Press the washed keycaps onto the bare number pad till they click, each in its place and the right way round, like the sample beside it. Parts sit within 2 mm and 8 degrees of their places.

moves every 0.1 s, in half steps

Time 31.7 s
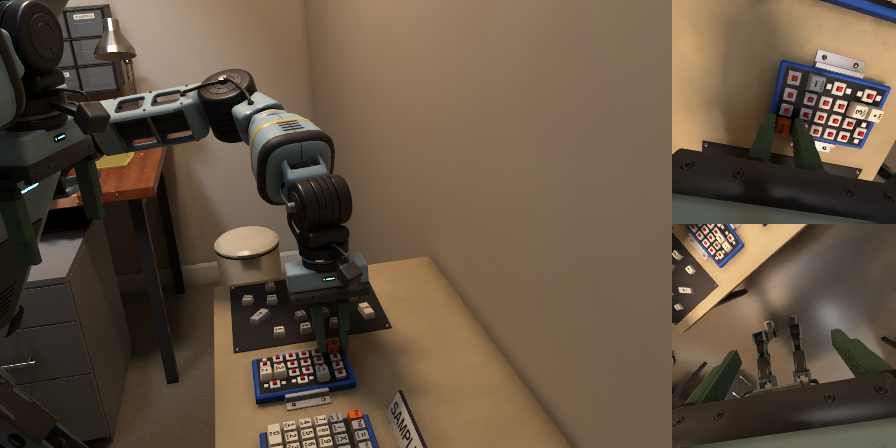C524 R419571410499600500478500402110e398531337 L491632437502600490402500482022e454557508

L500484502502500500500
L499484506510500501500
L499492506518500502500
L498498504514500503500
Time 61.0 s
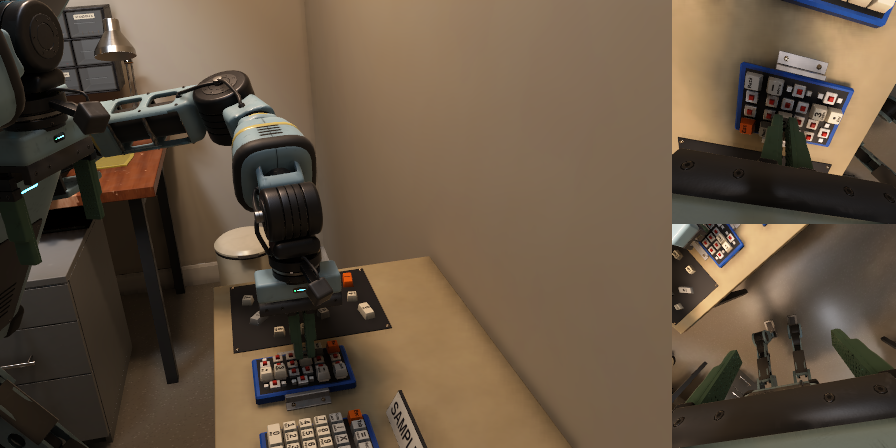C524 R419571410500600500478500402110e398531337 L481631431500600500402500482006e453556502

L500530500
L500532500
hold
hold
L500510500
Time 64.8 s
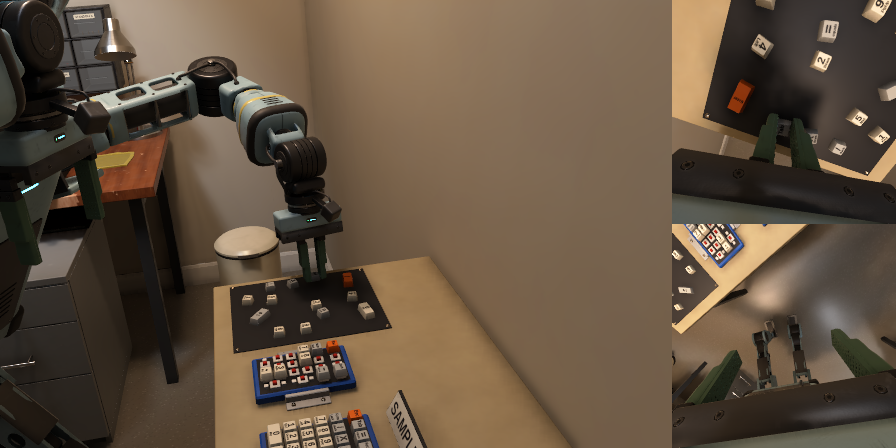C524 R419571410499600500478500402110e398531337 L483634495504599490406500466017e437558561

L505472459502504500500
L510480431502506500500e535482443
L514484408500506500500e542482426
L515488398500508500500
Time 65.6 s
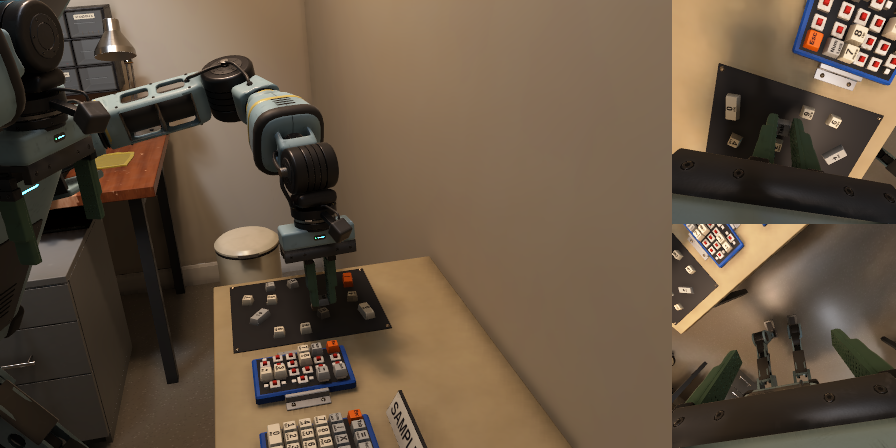C524 R419571410499600500478500402110e398531337 L488628459502600491403500475017e451555531

L513500398500506498500e518504404
L512502403500506498500e514502402
L514500410500508498500
L510502431500506500500
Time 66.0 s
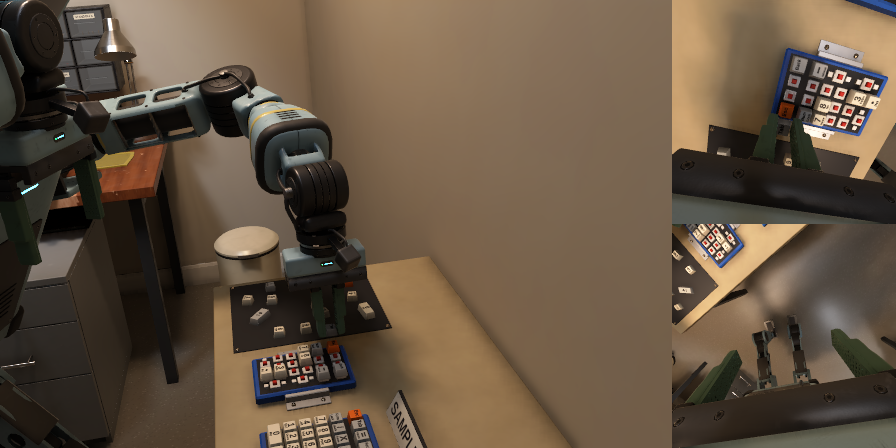C524 R419571410499600500478500402110e398531337 L490628440502600491402500479017e454556510

L506504453
L504502478
hold
L502500500
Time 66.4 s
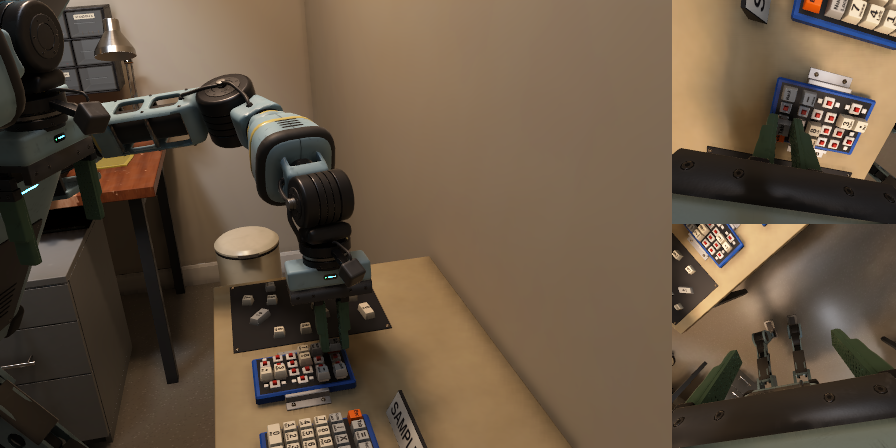C524 R419571410499600500478500402110e398531337 L491629432502600491402500481017e454558504

hold
L500500500500502500500
hold
hold
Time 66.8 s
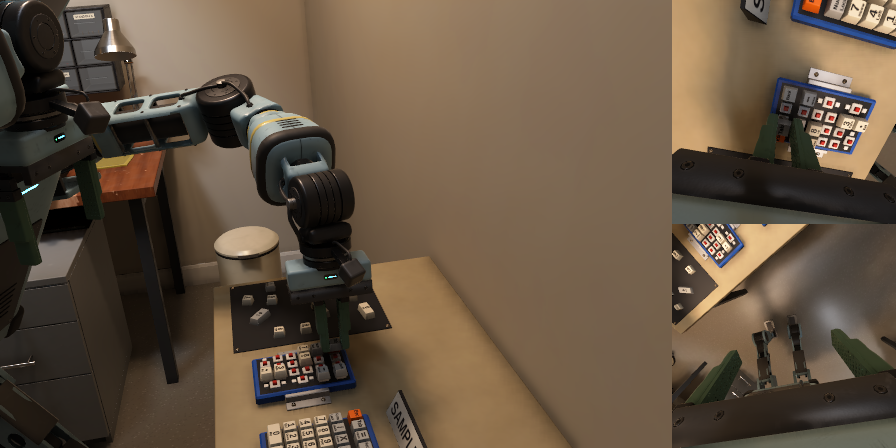C524 R419571410499600500478500402110e398531337 L492628432502600491402500482017e454558504

L500512500
L500524500
L500520500
L500508500500498500510
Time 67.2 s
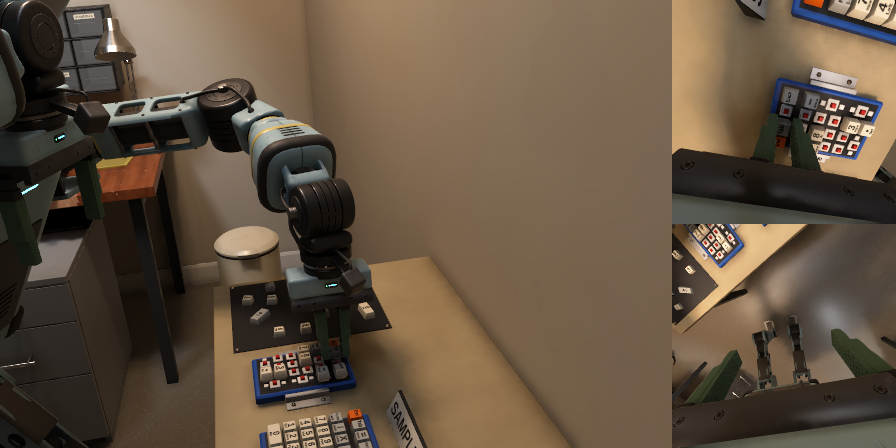C524 R419571410499600500478500402110e398531337 L492632432502600491402500482017e454560504

L500502500500500500505
L500500500500500500500
L500500500
L500498500
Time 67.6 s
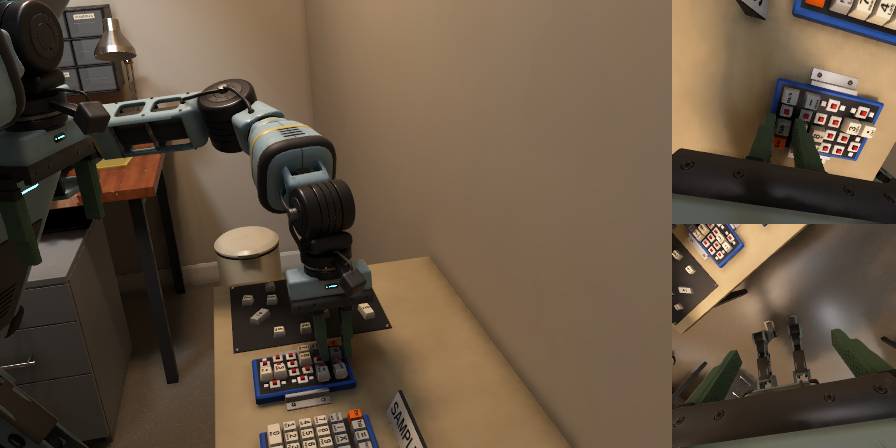C524 R419571410499600500478500402110e398531337 L492632432502600491402500481022e454560503

L500492502
L500484504502500500500
L499484506510500501500
L499490506518500504500
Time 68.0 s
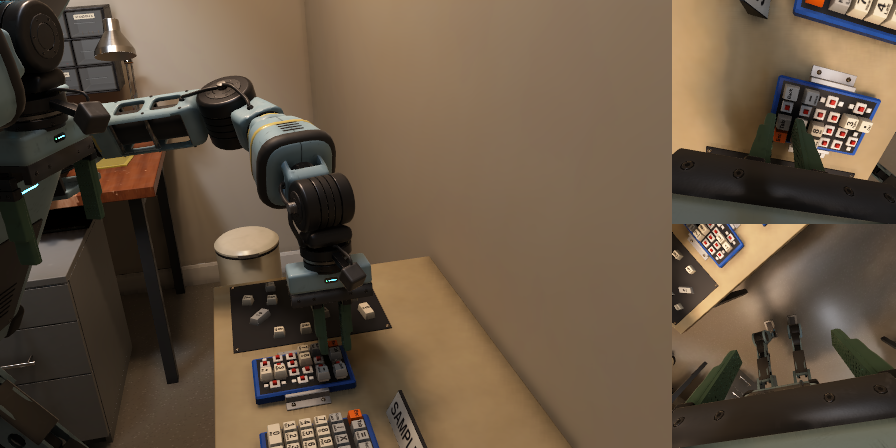C524 R419571410499600500478500402110e398531337 L491630432502600494402500481022e454558503

L498498504
hold
L500500502502500500500
L500500502502500500486
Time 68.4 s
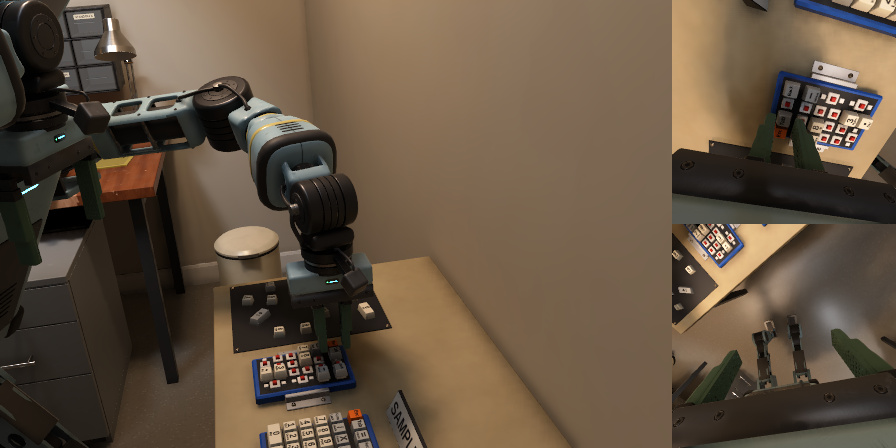C524 R419571410499600500478500402110e398531337 L491629433500600500402500482022e453558499

L500500500500500500500
hold
hold
L500502500
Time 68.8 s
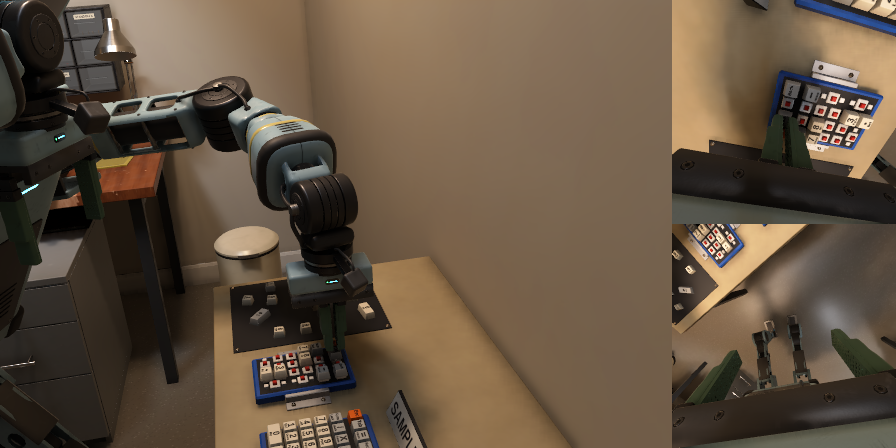C524 R419571410499600500478500402110e398531337 L491629433500600500402500482005e453558499

L500508500
L500516500
L500524500
L500532500
